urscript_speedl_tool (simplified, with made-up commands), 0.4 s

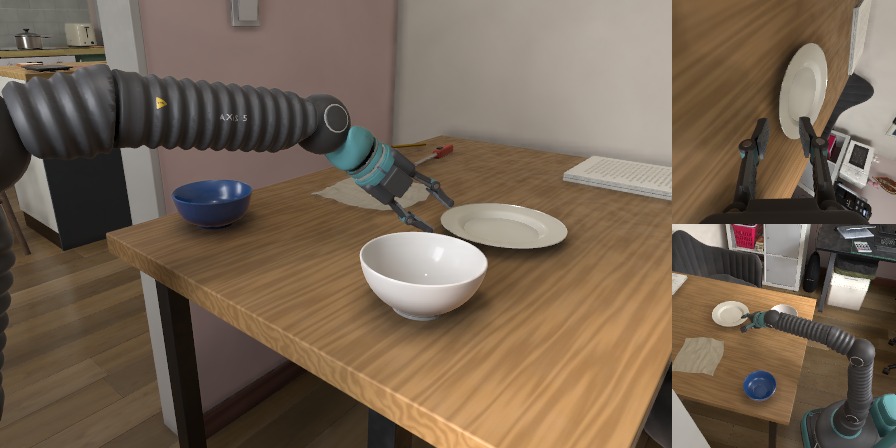R 151 268 728, 73 63 26, 59 -78 21, 38. Camera 322, 0 37 93, 100 0 0

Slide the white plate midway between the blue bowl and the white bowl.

speedl(in_tool([-0.001, 0.019, 0.092, 0.00, 0.00, 0.00]), a=5)
rq_move(153)
